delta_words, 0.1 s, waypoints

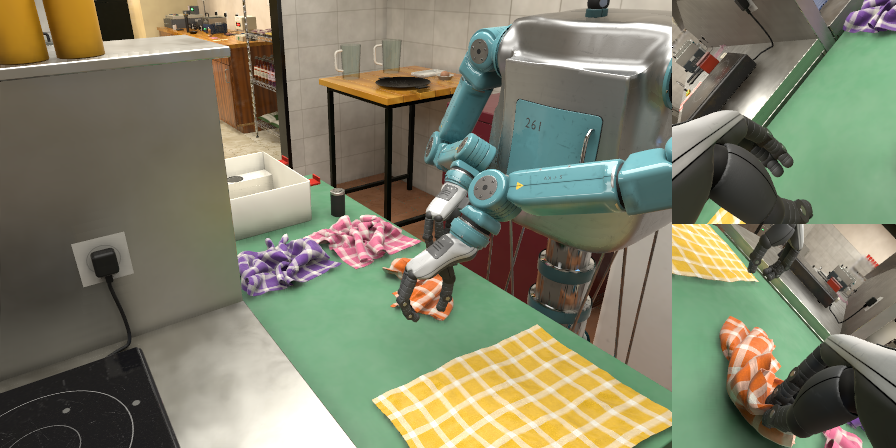R 205 539 983, -10 99 -9, -75 -14 -65, 0, tips 15 36 126, 21 49 125, 5 48 126. L 139 515 728, 0 100 -1, 95 0 31, 38, tips 15 -20 124, 21 -74 125, 4 -73 125. Base. Camera 601, -1 44 90, 100 3 0

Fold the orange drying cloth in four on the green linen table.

R right 0 ccw 1t502523492i499490495m500493496 L left 2 away 11 cw 4 close 4t500497500i500502500m500502500 B500500500
